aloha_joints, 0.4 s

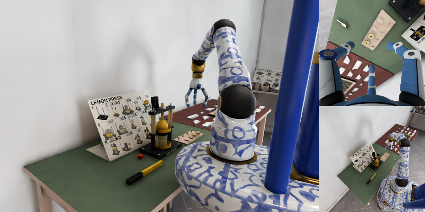R joints 70 41 10 77 -7 63 -49, 304 -491 210, 0 1 -100, 98 -18 0, 80, tips 0 -53 147, 41 24 147, -38 21 147. Torso joints 585. Base. Camera 24 691 493, 38 -89 -24, -92 -40 2
[1.220, 0.708, 0.173, 1.350, -0.121, 1.097, -0.852, 0.56, 0.000, -0.053, 0.147, 0.041, 0.024, 0.147, -0.038, 0.021, 0.147, 0.585, 0.000, 0.000, 0.000]

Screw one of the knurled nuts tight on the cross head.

[1.213, 0.874, 0.145, 1.404, -0.139, 0.869, -0.816, 0.36, 0.000, -0.037, 0.147, 0.027, 0.016, 0.147, -0.027, 0.016, 0.147, 0.586, 0.000, 0.000, 0.000]
